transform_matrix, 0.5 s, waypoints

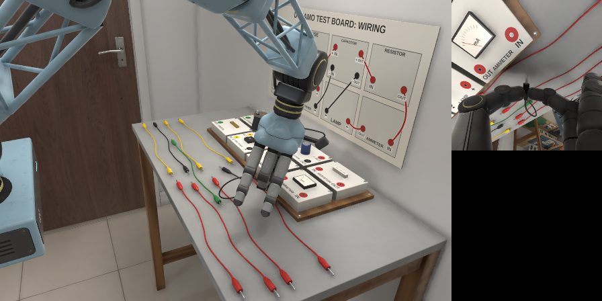R 640 -95 70, -19 8 -98, -74 -67 9, 4, tips 0 -15 159, 30 109 169, 0 12 161, -30 109 169. Camera 241 -652 503, 42 79 -46, 89 -47 0
matrix: 0.645 -0.741 -0.188 0.640 -0.742 -0.666 0.079 -0.095 -0.184 0.089 -0.979 0.070; gripper: 0.004; thumb: 0.000 -0.015 0.159; index: 0.030 0.109 0.169; middle: 0.000 0.012 0.161; ring: -0.030 0.109 0.169

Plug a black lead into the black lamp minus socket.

matrix: 0.829 -0.365 -0.424 0.668 -0.365 -0.927 0.086 0.003 -0.424 0.083 -0.902 0.070; gripper: 0.000; thumb: 0.000 -0.004 0.152; index: 0.030 0.109 0.170; middle: 0.000 -0.006 0.150; ring: -0.030 0.109 0.170
